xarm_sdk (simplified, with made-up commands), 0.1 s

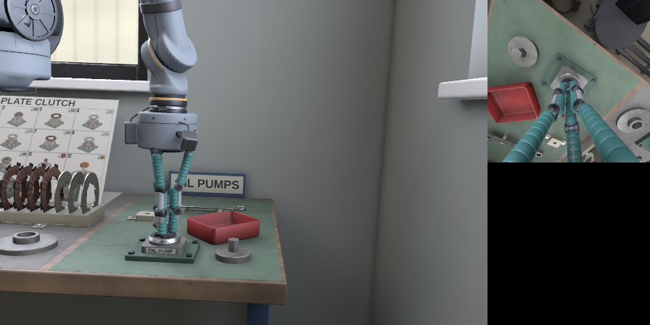R 472 -231 911, 0 1 -100, -96 27 0, 9. Base. Camera -308 -371 1129, 99 1 -13, 1 -100 4
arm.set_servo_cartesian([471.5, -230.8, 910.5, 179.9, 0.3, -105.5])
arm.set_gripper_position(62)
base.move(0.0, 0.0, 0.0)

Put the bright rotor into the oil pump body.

arm.set_servo_cartesian([471.4, -230.7, 907.7, 179.9, 0.4, -105.5])
arm.set_gripper_position(3)
base.move(0.0, 0.1, 0.0)
